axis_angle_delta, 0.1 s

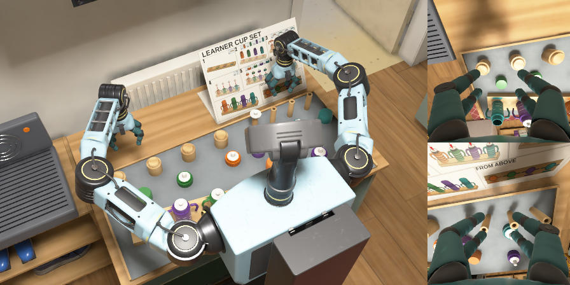R 592 -378 150, 0 0 -100, -17 -98 0, 44, tips 19 -30 131, 19 30 131, -19 30 131, -19 -30 131. L 582 232 212, 0 1 -100, -18 -98 -1, 60, tips 19 38 131, 19 -38 131, -19 -38 131, -19 38 131. Base. Camera -354 339 1403, 54 -24 -81, -45 -89 -3

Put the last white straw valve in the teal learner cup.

right position: -0.1 0.3 0.3; rotation: -0.94 -0.35 0.06 0.2; gripper: 4.5; thumb: 0.0 -0.1 0.0; index: 0.0 0.1 0.0; middle: 0.0 0.0 0.0; ring: 0.0 0.0 0.0
left position: -0.1 0.4 0.0; rotation: -0.94 -0.34 0.10 0.3; gripper: 6.0; thumb: 0.0 0.0 0.0; index: 0.0 0.0 0.0; middle: 0.0 -0.1 0.0; ring: 0.0 0.1 0.0
base: -1.1 3.5 0.0
